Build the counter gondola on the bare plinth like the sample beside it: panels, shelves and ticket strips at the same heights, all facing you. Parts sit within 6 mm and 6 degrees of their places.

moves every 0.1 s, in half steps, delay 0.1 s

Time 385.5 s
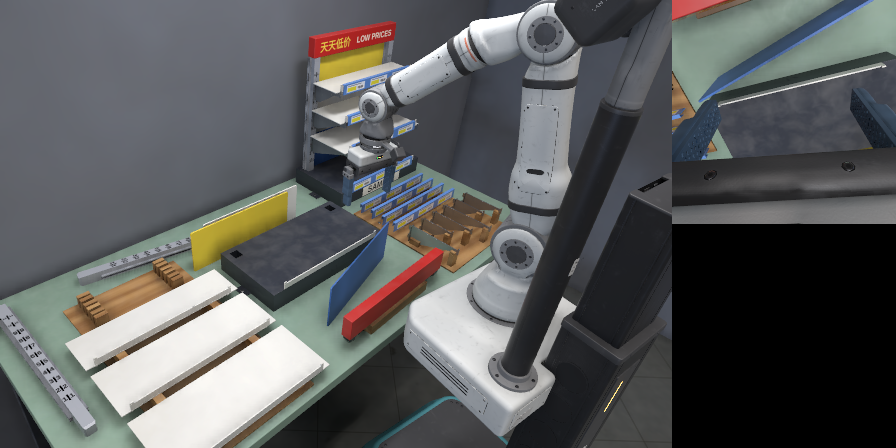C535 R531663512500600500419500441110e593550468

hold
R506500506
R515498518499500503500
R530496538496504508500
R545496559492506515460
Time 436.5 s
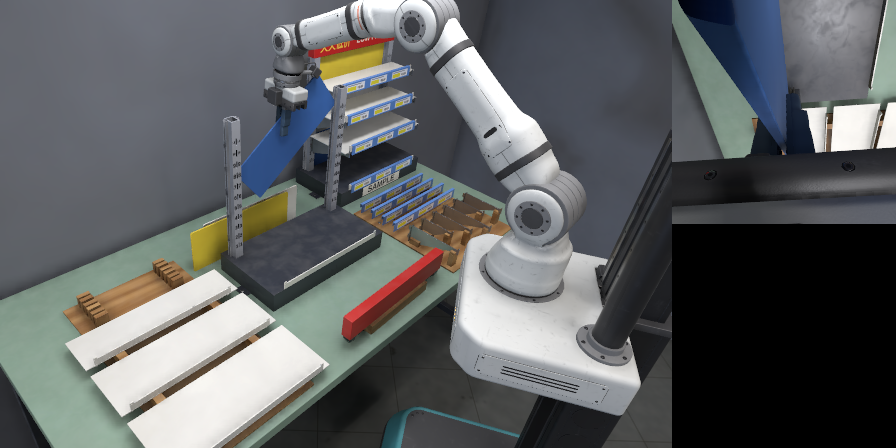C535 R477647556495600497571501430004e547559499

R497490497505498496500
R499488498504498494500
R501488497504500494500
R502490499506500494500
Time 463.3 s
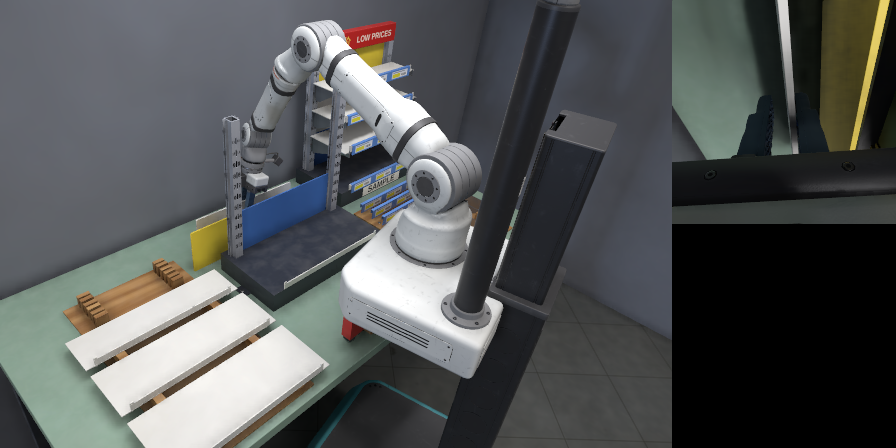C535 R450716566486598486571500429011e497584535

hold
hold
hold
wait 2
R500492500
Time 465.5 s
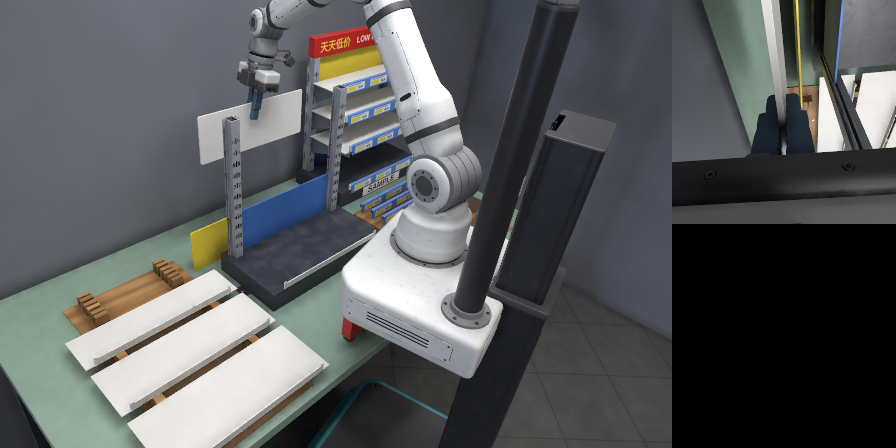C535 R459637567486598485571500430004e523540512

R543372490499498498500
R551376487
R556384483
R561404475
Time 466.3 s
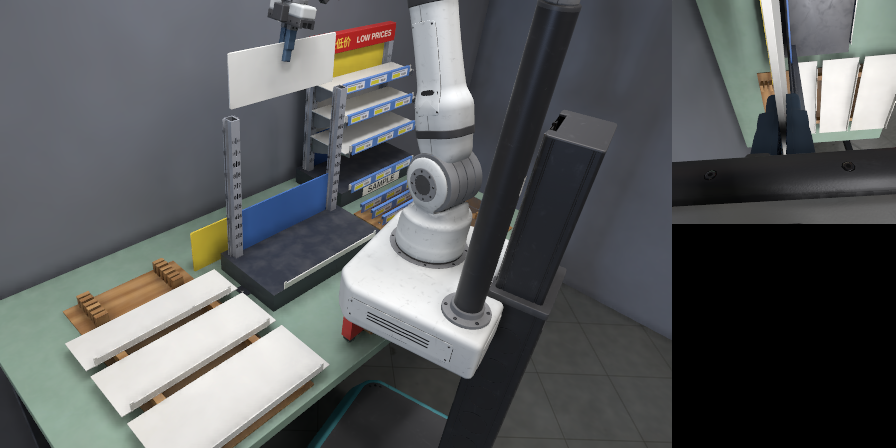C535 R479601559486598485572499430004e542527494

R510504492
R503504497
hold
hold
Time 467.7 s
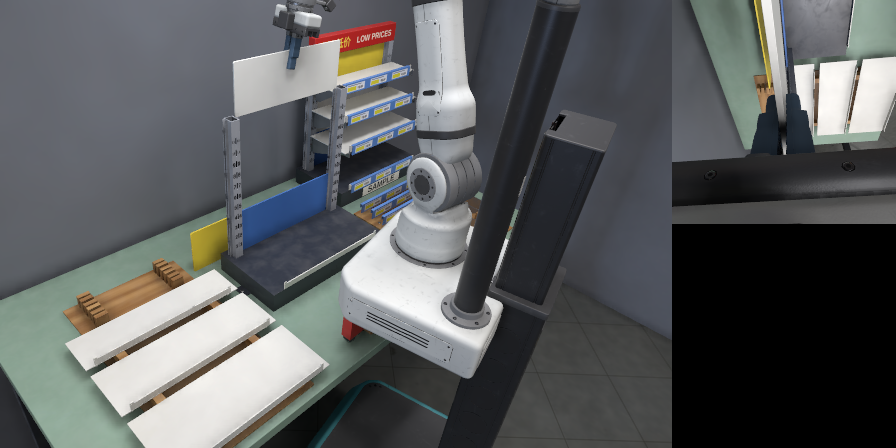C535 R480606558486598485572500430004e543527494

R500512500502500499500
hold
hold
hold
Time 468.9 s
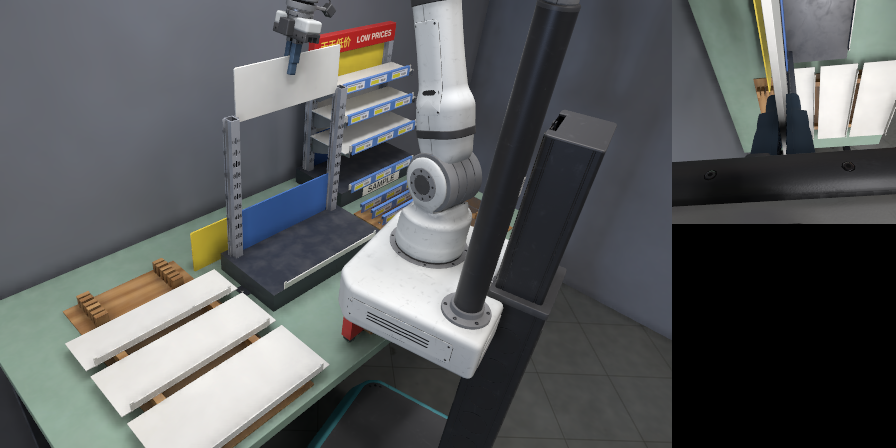C535 R480608558486598486572500430004e543527494

R500508500
R500520500
R500540500
R498558501
R498582501
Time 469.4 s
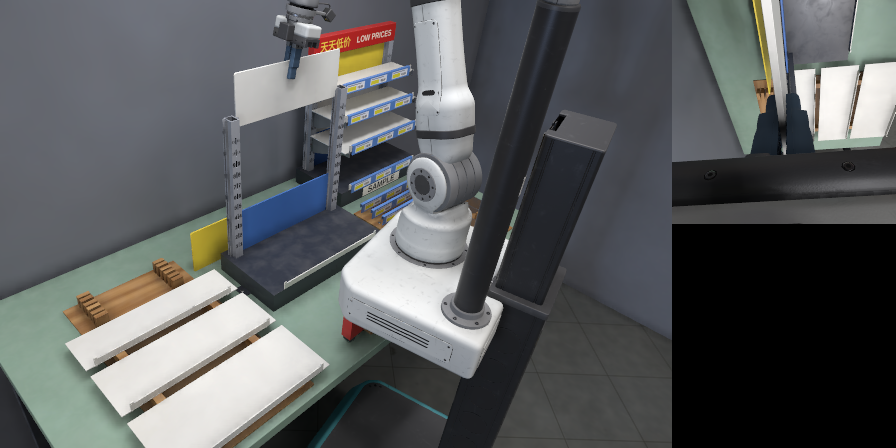C535 R480614558486598486572500430004e541528496

R500598500
R500608500
R500610500
R500610500
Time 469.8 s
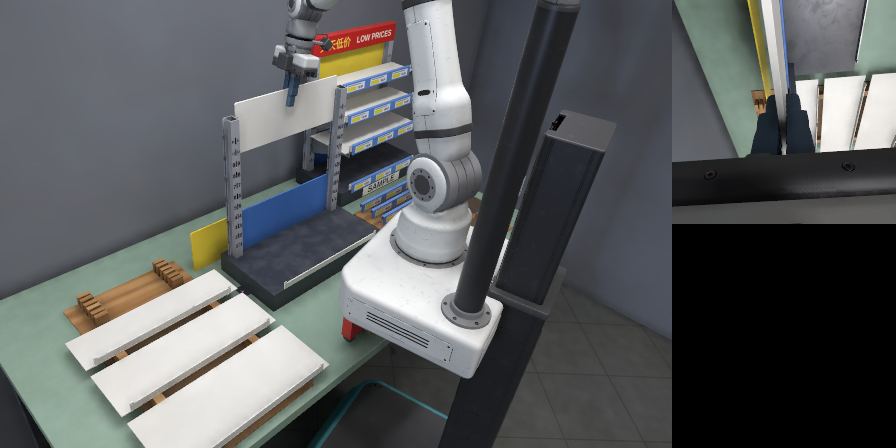C535 R480634558486598486572500430004e536531502

R500610500
R502610499
R502608499
R503592501
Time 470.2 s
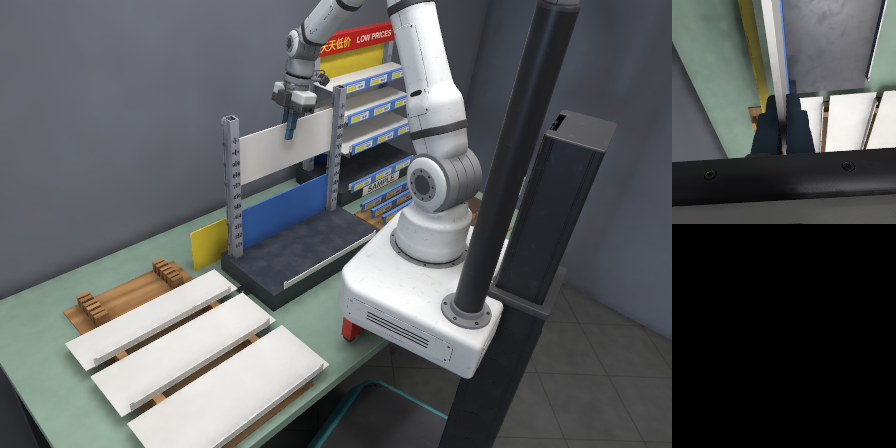C535 R480657558486598486572500430004e529538512

R501570502
R500542500
R500522500
hold
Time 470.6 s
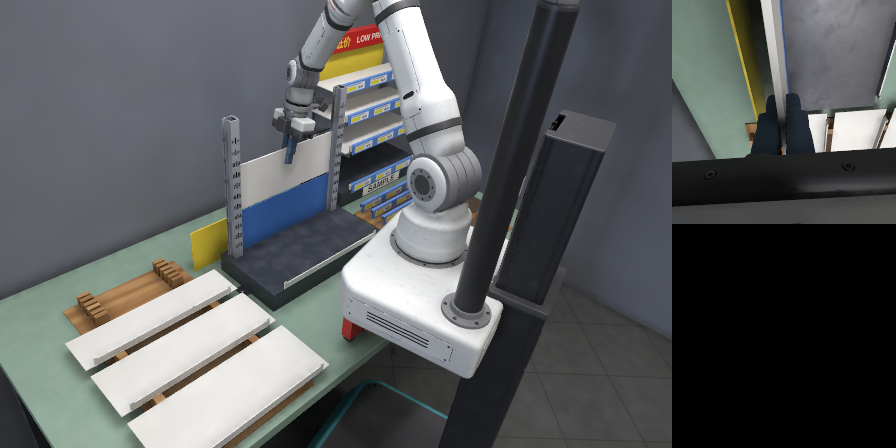C535 R480670558486598486572500430004e525542517

hold
hold
R500502500500500500521
hold
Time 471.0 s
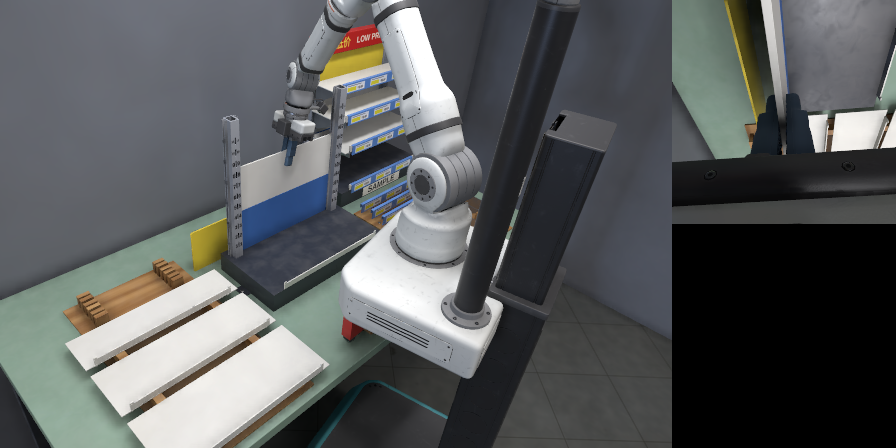C535 R480670558486598485572500430006e525542517

hold
R500498500
hold
hold
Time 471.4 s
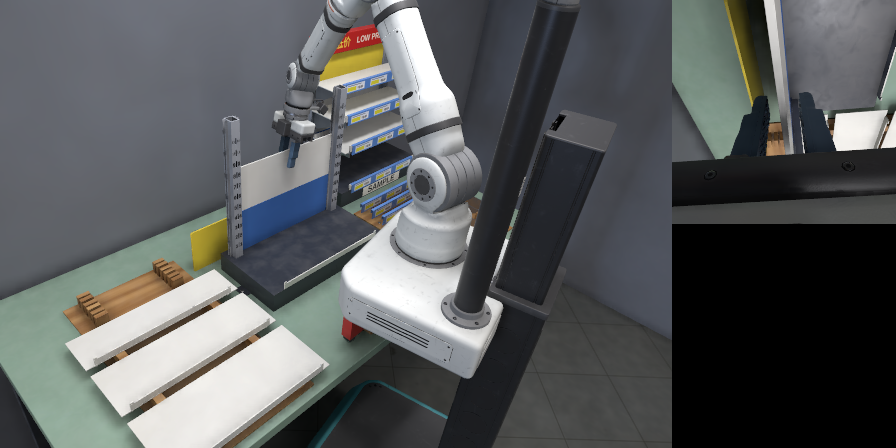C535 R480670558486598485572500430025e525542517

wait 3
R500492500
R500480500
R500464500
R500450500
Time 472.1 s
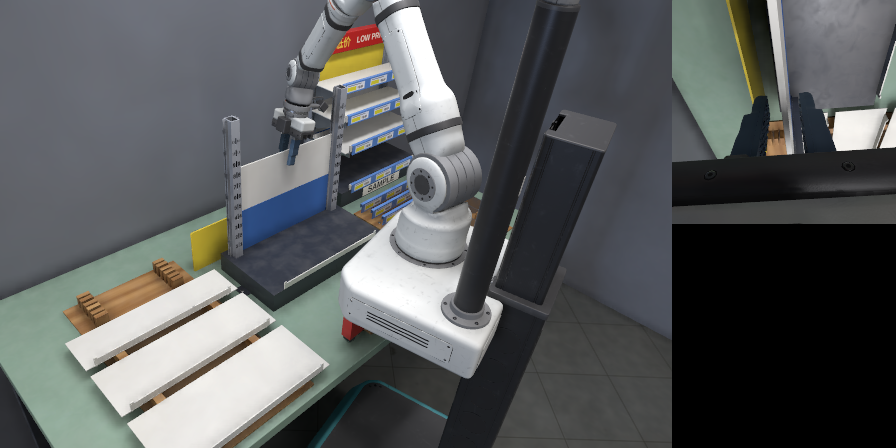C535 R480667558486598485572500430025e527541515

R492440501
R484440501500500500525
R465448503497500499500
R449462505
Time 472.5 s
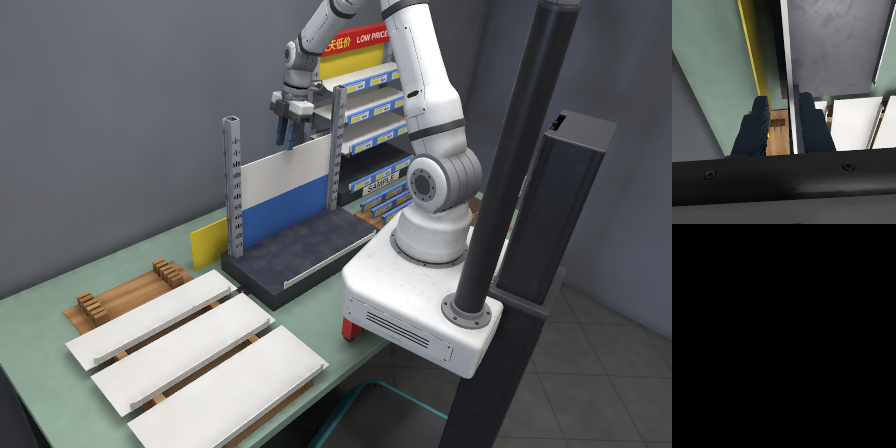C535 R477655558486598485572500430029e529537511

R429486507496500499500
R414512508494500500500
R409544506491500499500
R410570503491500499500
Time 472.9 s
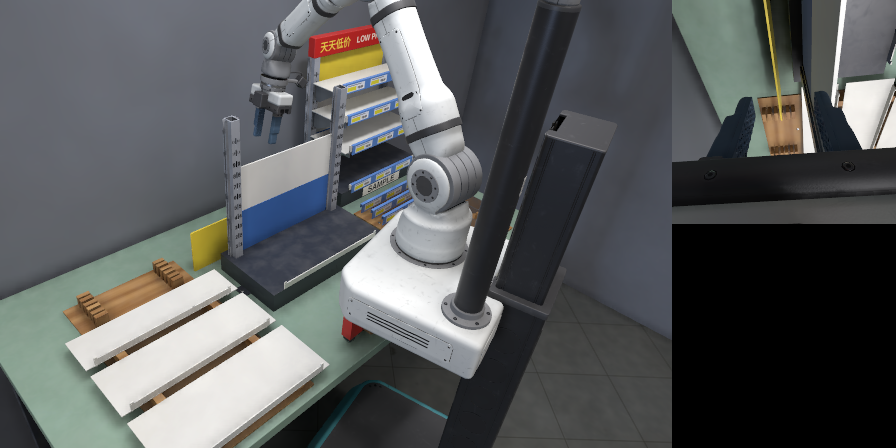C535 R461657560487597481572496430050e519544515

R422592493491500499500
R434604485493500498500
R447612474493500498500
R459614465494500500500
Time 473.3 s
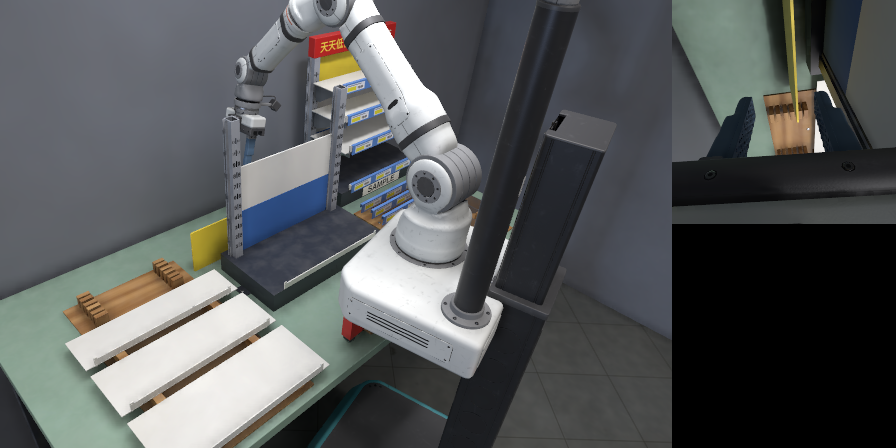C535 R447677557489596475572490431050e505559522

R472608461494502500500
R481594458
R490570465
R496544476
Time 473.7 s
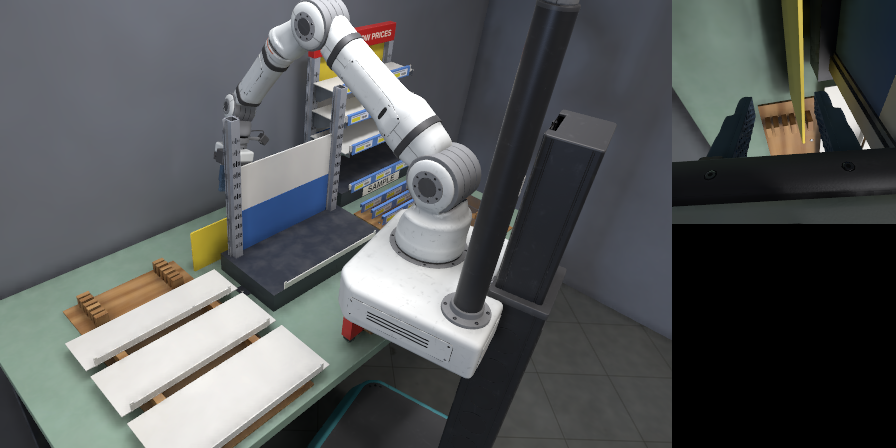C535 R442696550489596473571488431050e496571524

R500520487
R501506496
hold
hold
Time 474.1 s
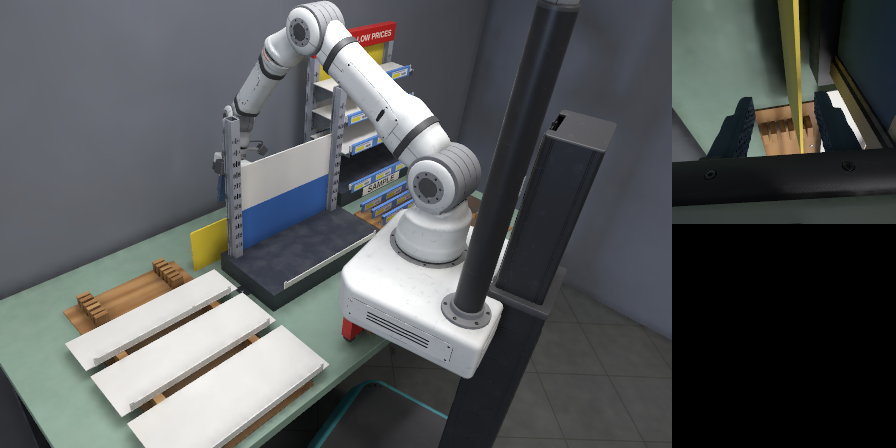C535 R442699548489596473571489431050e495572524

R505508503
R508518504501498497500
R513532506
R514540510503498497500
R519546513503500497500
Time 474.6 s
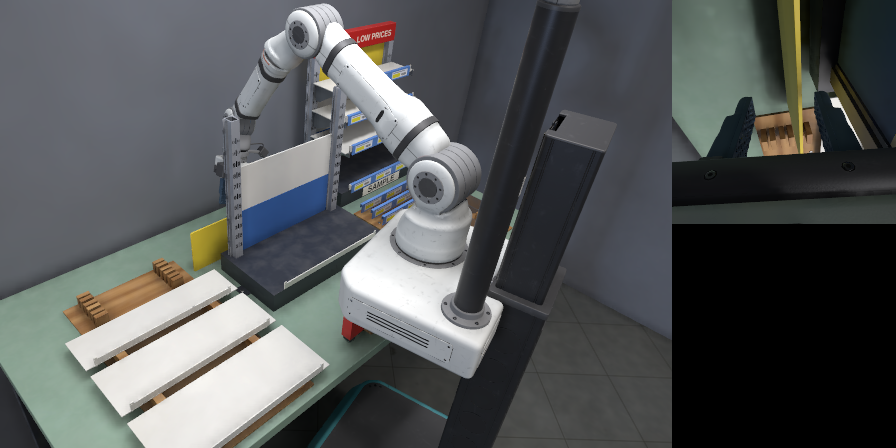C535 R444703549490596473572488431050e494575526

R519548513505500496500
R518546511505500496500
R516540509
R511530507503500497500
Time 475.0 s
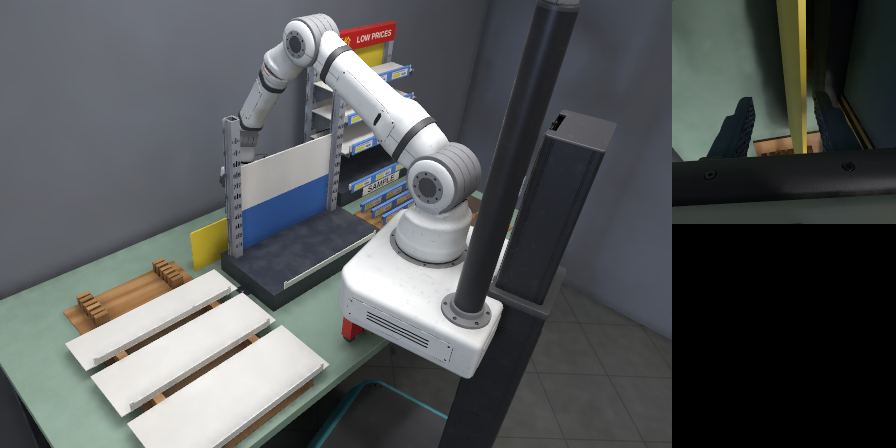C535 R448713551493597476571488431050e493581529

R508520506
hold
hold
R502500499
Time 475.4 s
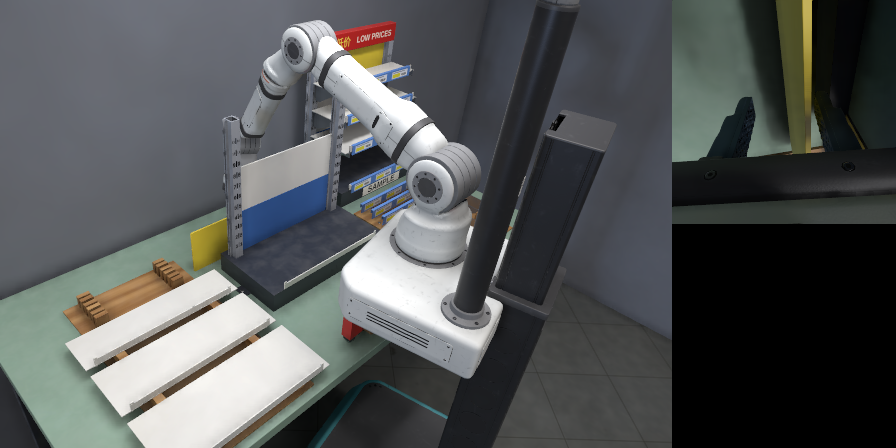C535 R449716552494597477571488431050e493583530

R502500499500500500460
R500500500500500500460
R500498500500500500460
R500500500500500500460
R499500498500500500464
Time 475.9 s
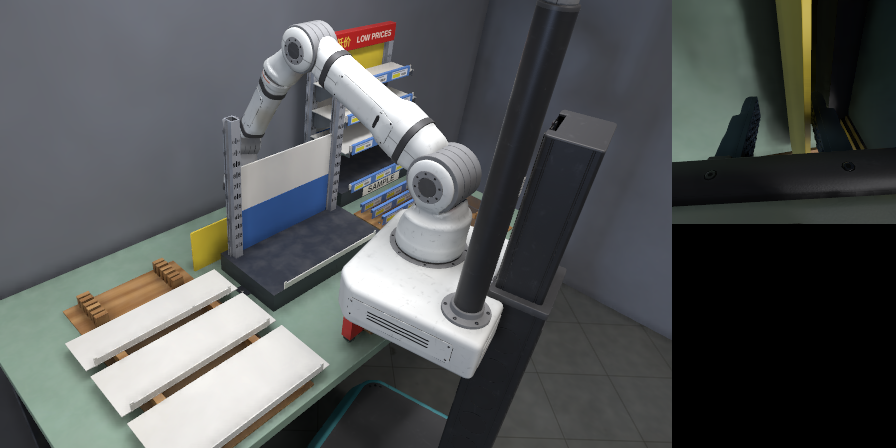C535 R449716552494597477571488431032e493583530

R500500500
hold
hold
hold
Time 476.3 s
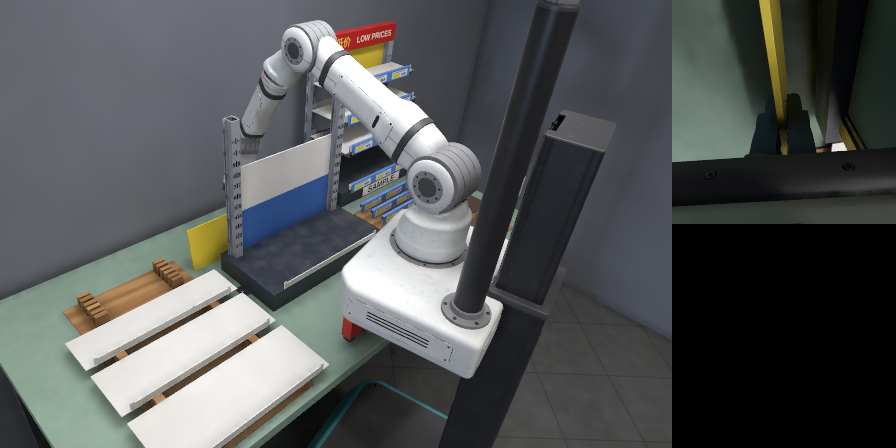C535 R449717552494597477571488431004e493583530

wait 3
R500494500
R501484502
R496462508501500502500
R492438515503500503500
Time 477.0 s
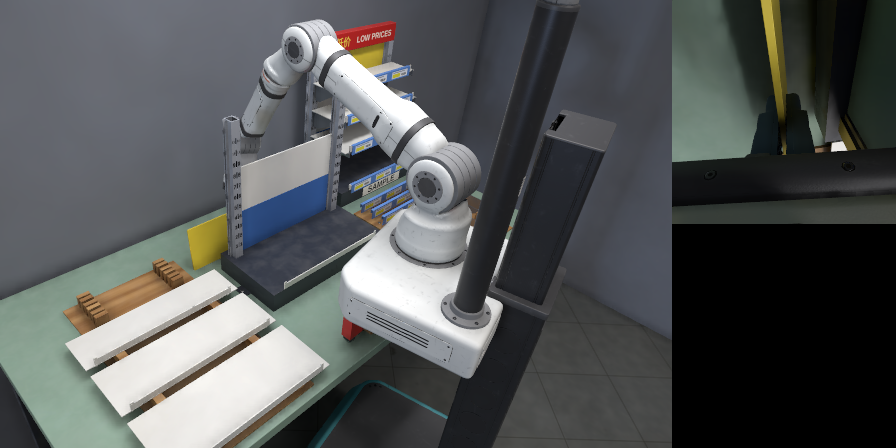C535 R449715552494597477571488431004e494581529

R487410523504498505500
R487388530502498506500
R492370532500498506500
R498362530499496504500
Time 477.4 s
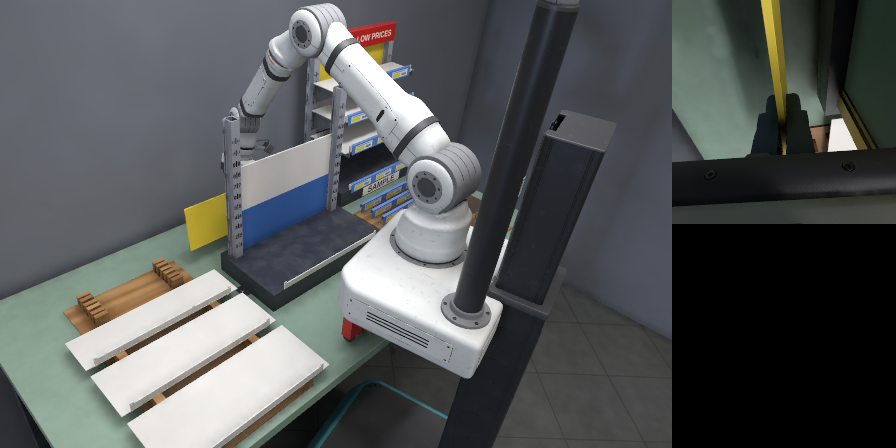C535 R447696557491597479572492431004e500568526

R505358528
R511358526498496501500
R518358523498496501500
R524358521498494501500
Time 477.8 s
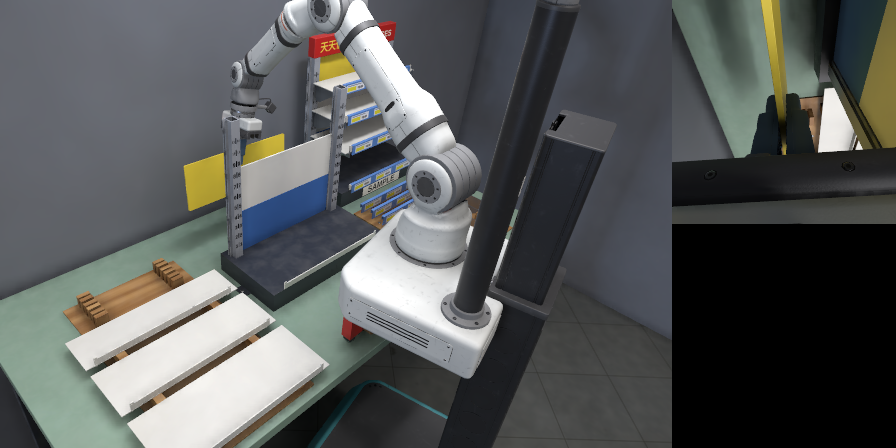C535 R448668563490597478574493433004e509555521

R531360517500496500500
R537362515502496499500
R544364511
R551366506502500499500
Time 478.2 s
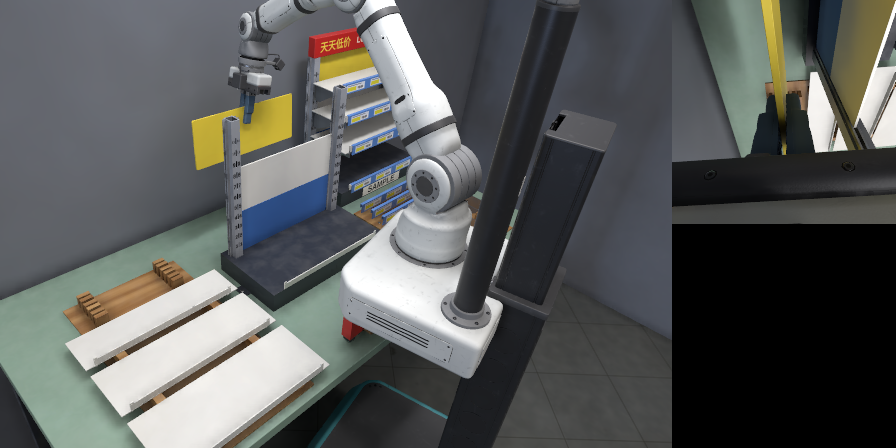C535 R454639567490597478576493435004e520544515

R558368502504502501500
R561374494508504504500
R568388483508506506500
R571408474508506504500
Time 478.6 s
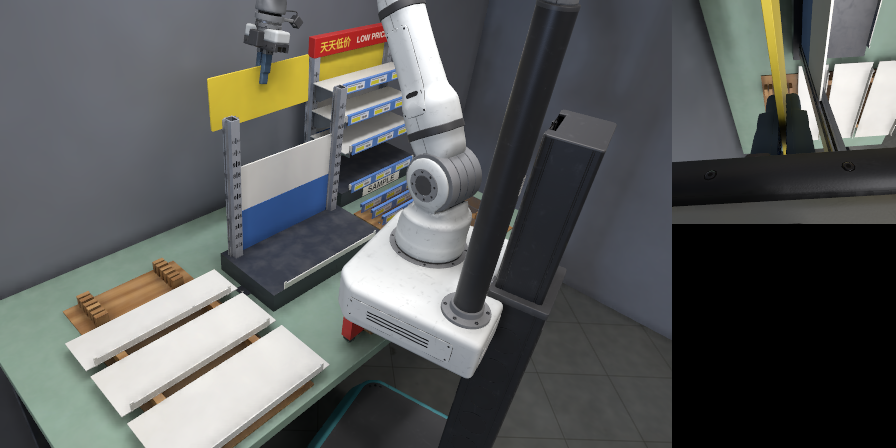C535 R466613566488598482575497434004e533533505

R567438467505506503500
R555464464
R537484471499502498500
R521496482497502499500
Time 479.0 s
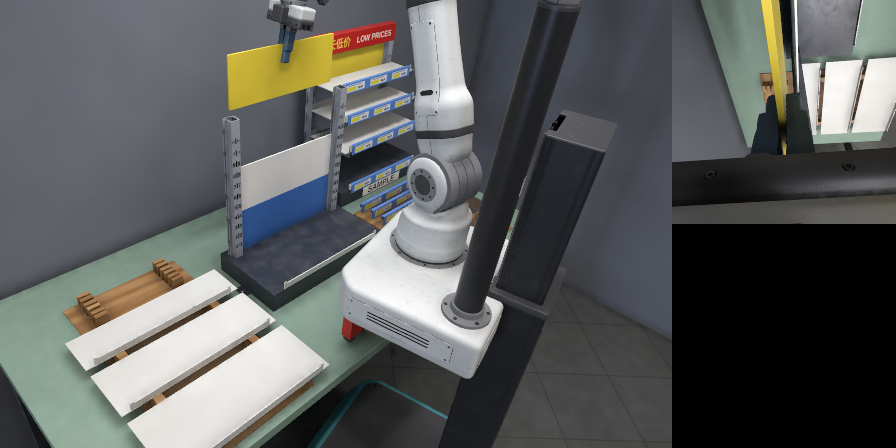C535 R478602560486598486572501431004e543527494

R508502493
R504500499
hold
hold
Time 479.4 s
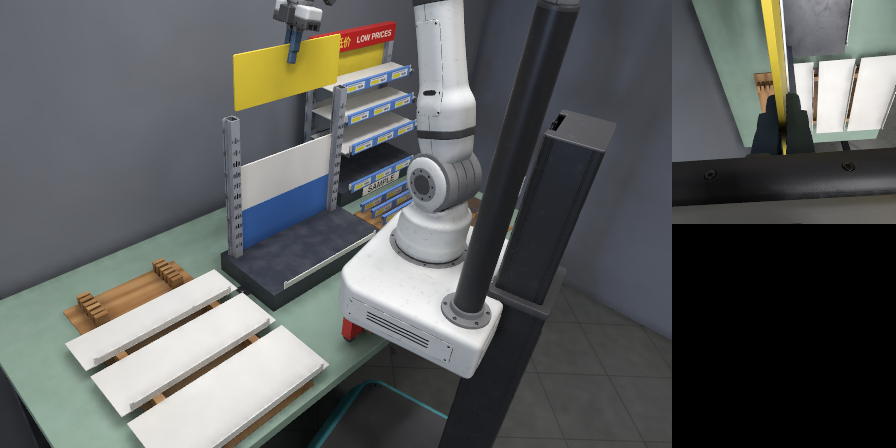C535 R480602558486598485572500430004e544526493

hold
hold
R499502498
hold
R500506500
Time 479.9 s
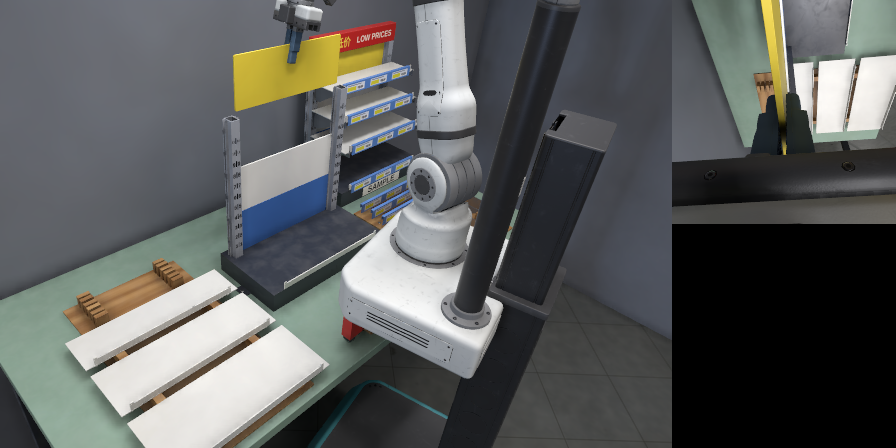C535 R480602558486598485572500430004e543526493

R500508500
R502514499499500498500
R500516500
R500518500
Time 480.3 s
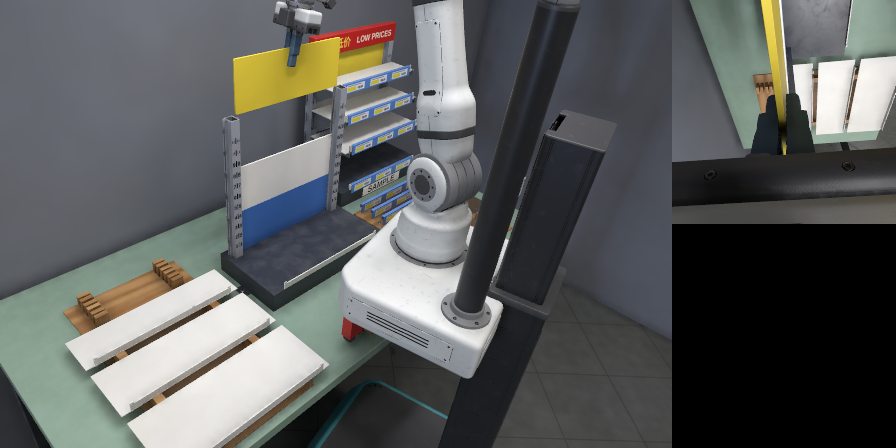C535 R480605558487598485572499431004e543527494

R500520500
R502518499
R502512499
R500506500
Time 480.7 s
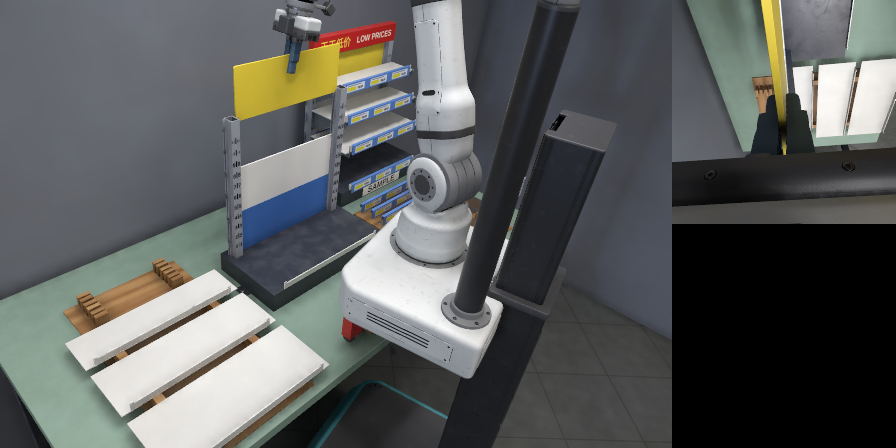C535 R480608558487598485572499431004e543527494

hold
hold
hold
R501506502
R501520502
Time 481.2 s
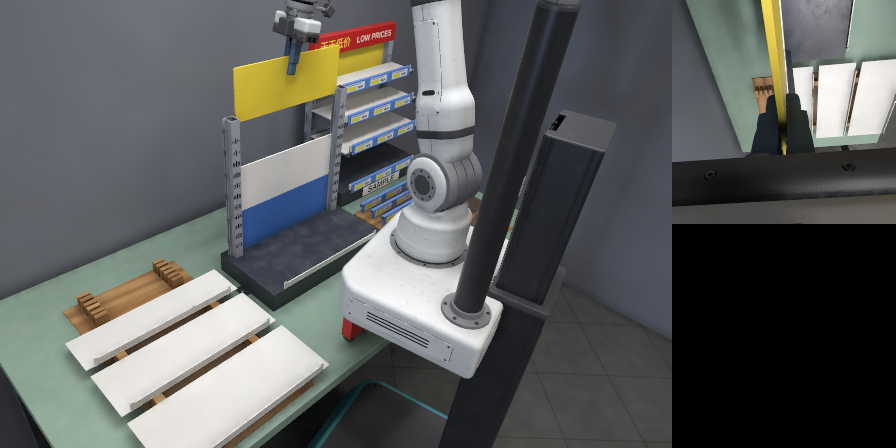C535 R480609558487598485572499431004e542527494

R500542500
R500564500503500501500
R500586500
R500600500
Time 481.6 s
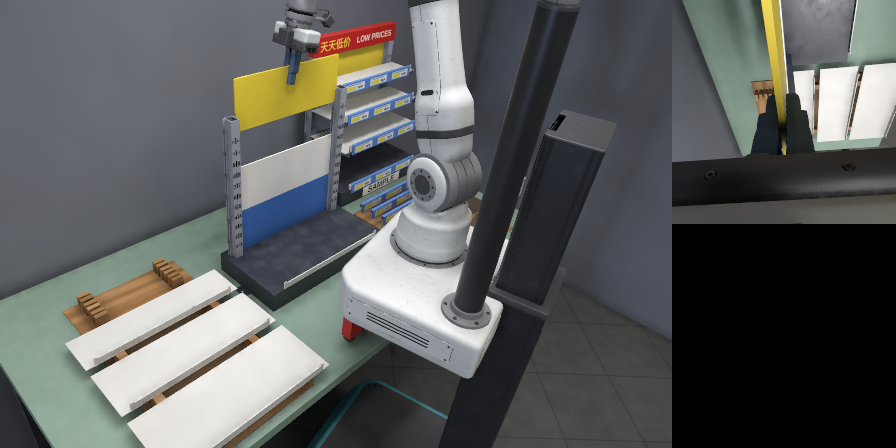C535 R480619558486598486572500431004e540528497

R500596500
R500578500
R502548499
R502524499
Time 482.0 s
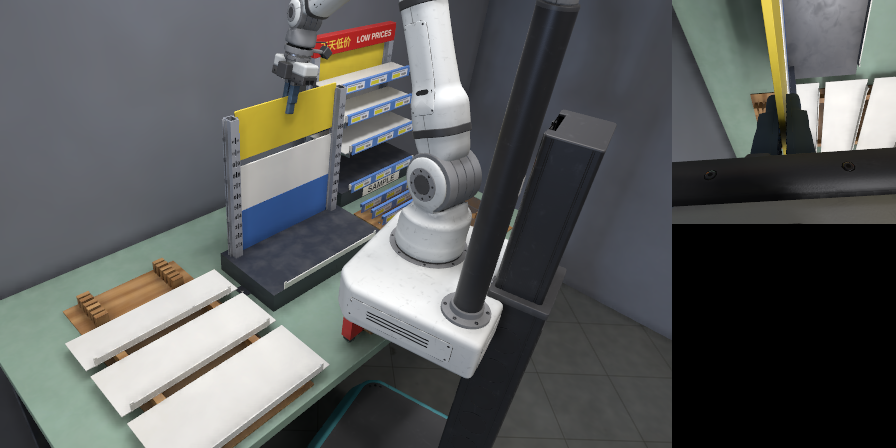C535 R480637558486598486572500431004e536531502

hold
R502502499
hold
R500500500
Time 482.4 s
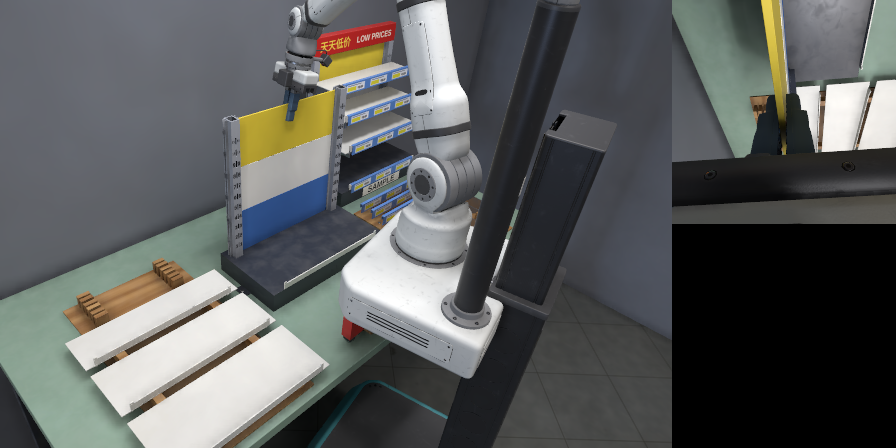C535 R480638558486598485572500431004e536531503

hold
R500500500499500498521
hold
hold
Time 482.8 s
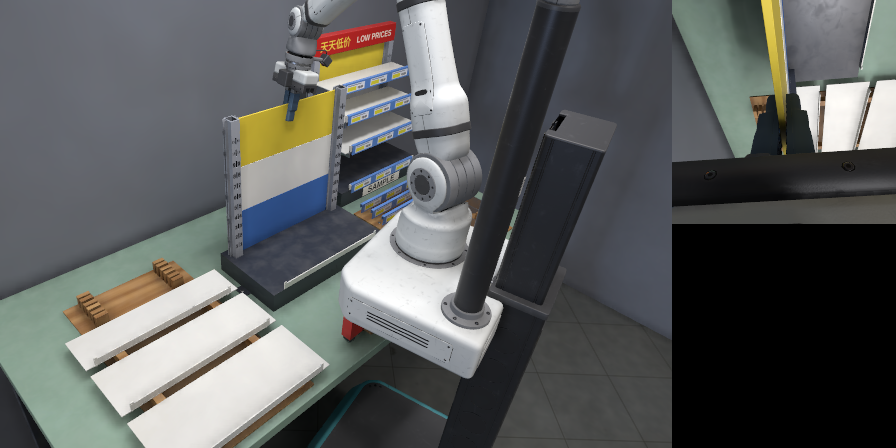C535 R480638558486598485572500431004e536531503

R500500500502500499500
R500500500
hold
hold
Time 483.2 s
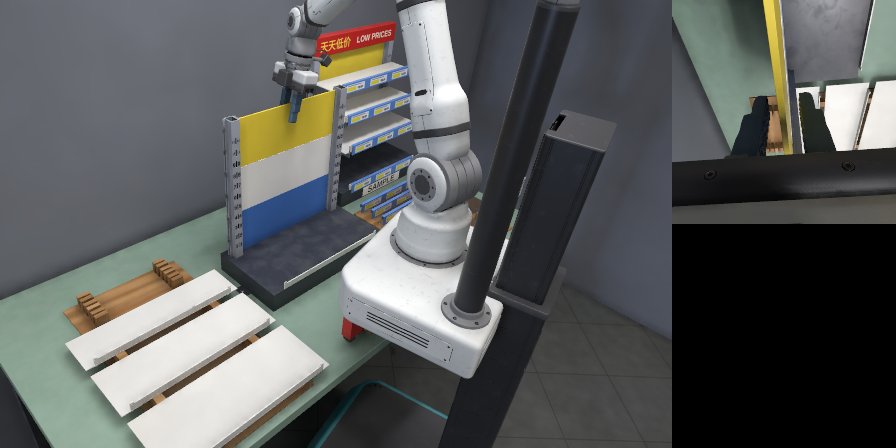C535 R480638558487598486572500431025e536531503

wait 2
R500490500
R500478500
R500460500
R502446499500498500533
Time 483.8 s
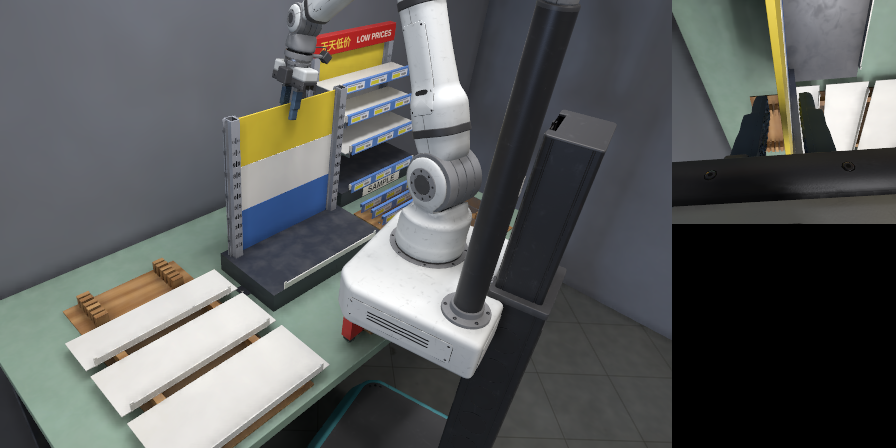C535 R480634558486598486572500431025e537530501

R511438494501494496500
R524436490503488490500
R547444476506476481500
R573458465509464471500
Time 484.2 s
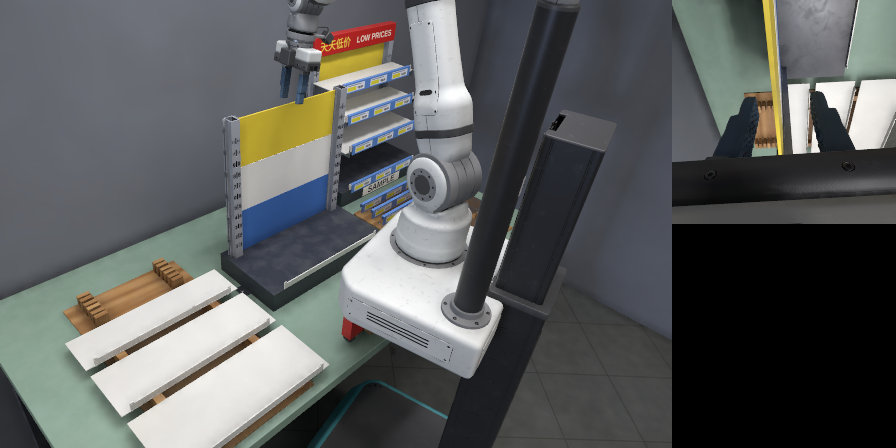C535 R485622556494599487578497437052e541527495

R598480452511452465500
R615498448512446462500
R618514449511446465500
R608522457509452470500
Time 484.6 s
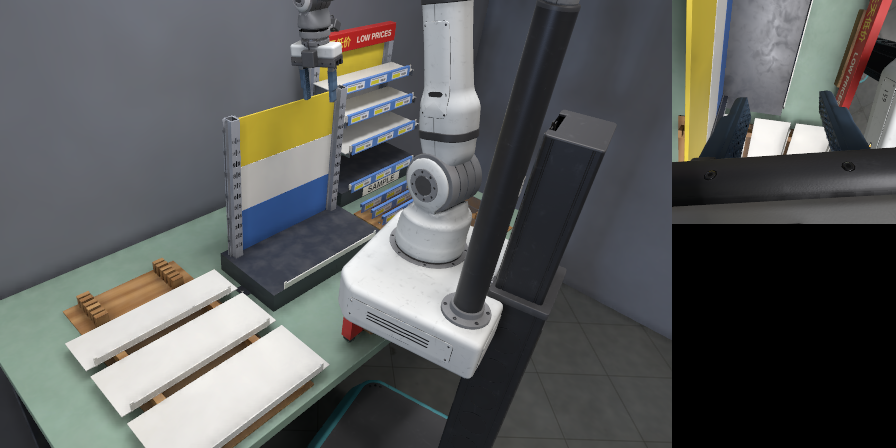C535 R506620546521598498592480466058e549523483

R580522469506466479500
R552518480502480487500
R524510490500490494500
hold
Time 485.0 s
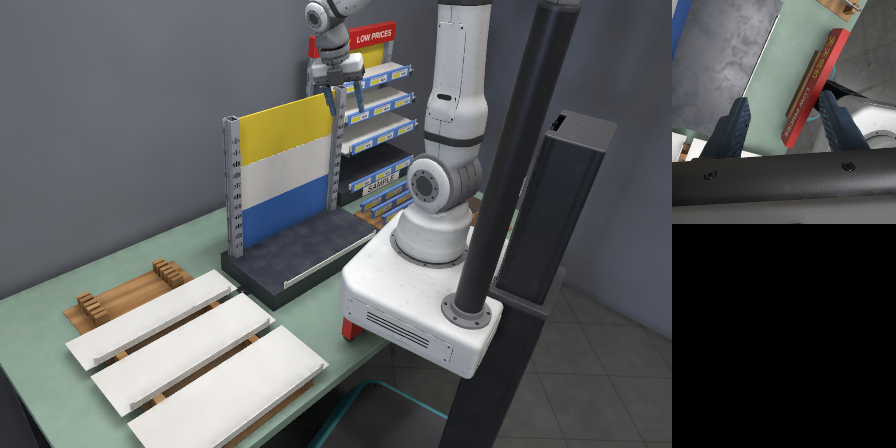C535 R518624541531595505594471482058e554522477

R500500500
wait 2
B497500500
B490500499
B480500499
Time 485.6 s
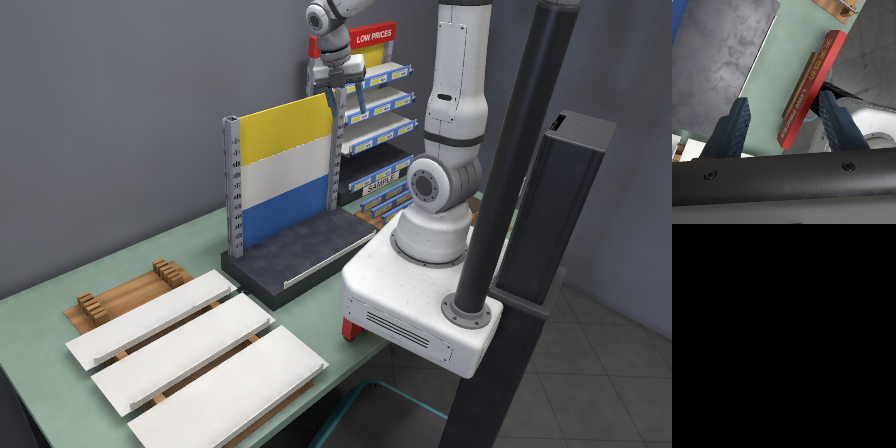C535 R519624541531595505594470482058e555522476

B469500499
B460500498
B453500498
B449500497
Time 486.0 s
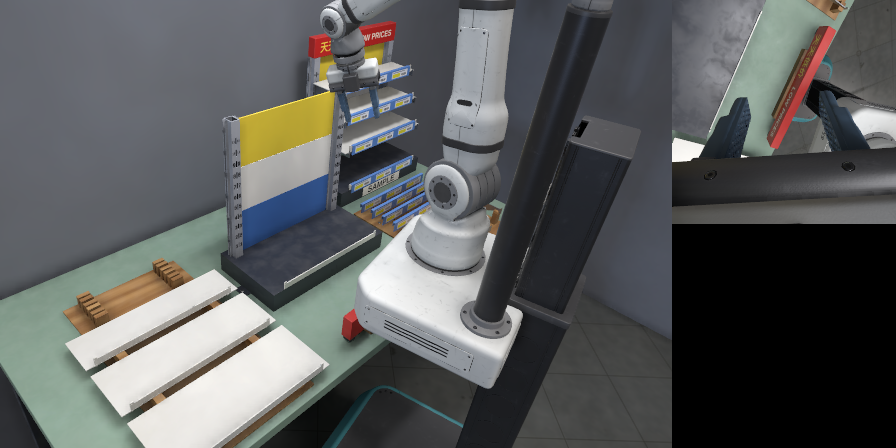C535 R530624534531595505594470482058e568522468

B448500496
B450501496
B454500497
B461500498
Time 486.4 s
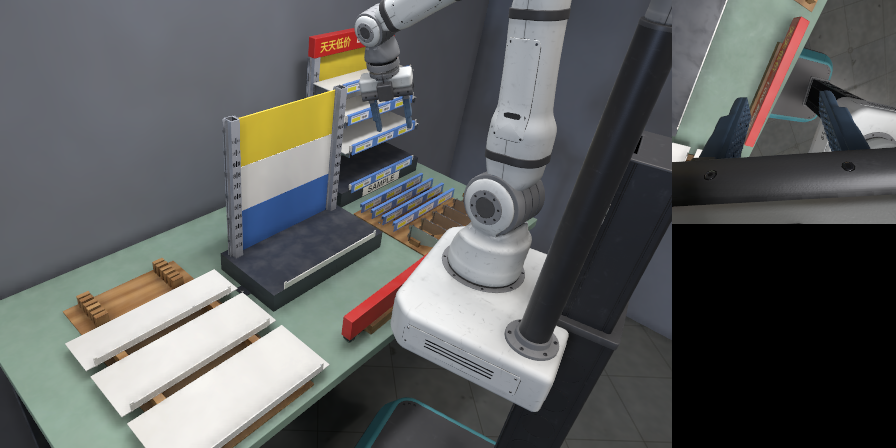C535 R548624523531595504594471481058e585522458

B471500500
B482500499
hold
hold
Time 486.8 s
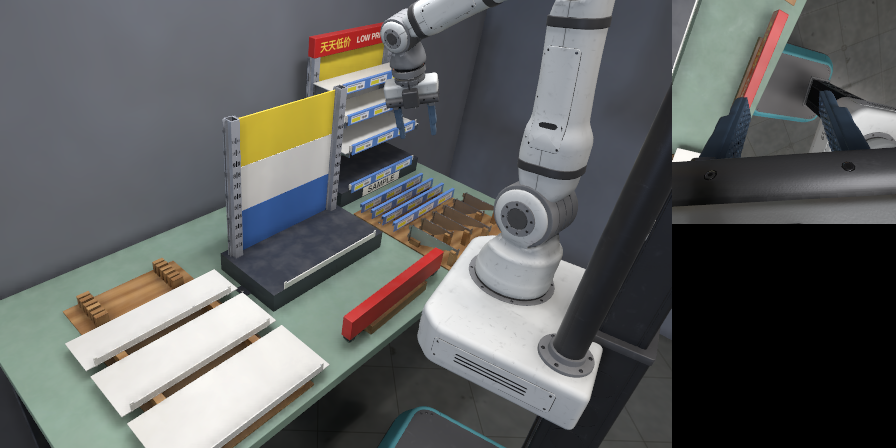C535 R557624518531595505594471481058e592522454

hold
hold
hold
hold
